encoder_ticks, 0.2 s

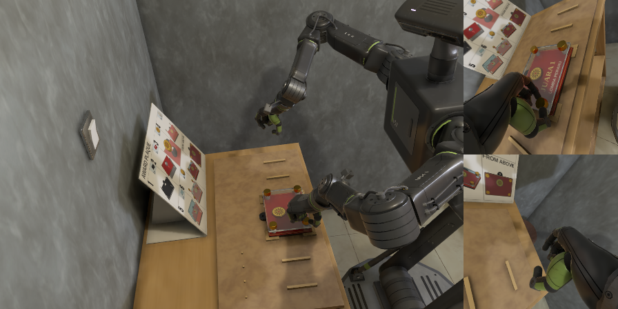R joints 113 55 -125 124 -121 88 -59, 442 -302 130, 1 0 -100, 64 -77 1, 21, tips 17 22 106, 17 72 108, 7 43 74, -10 41 65, -21 39 60. L joints 99 41 -126 126 -140 39 -114, 388 76 46, -1 1 -100, -70 71 2, 9, tips 19 -30 106, 18 -63 108, 7 -45 63, -10 -43 56, -22 -42 51. Torso joints 420. Base. Camera 550 970 992, 2 -80 -59, -99 6 -11
3336,2675,626,3459,670,3049,1382,21,17,22,106,17,72,108,7,43,74,-10,41,65,-21,39,60,3173,2511,617,3481,452,2496,747,9,19,-30,106,18,-63,108,7,-45,63,-10,-43,56,-22,-42,51,420,0,0,2048

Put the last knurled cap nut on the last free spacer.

3335,2675,626,3459,669,3049,1383,21,17,22,106,16,72,108,7,44,73,-10,41,66,-21,39,60,3189,2520,598,3462,494,2421,653,0,18,-35,104,19,-57,105,7,-44,64,-10,-43,56,-22,-42,51,420,0,0,2048
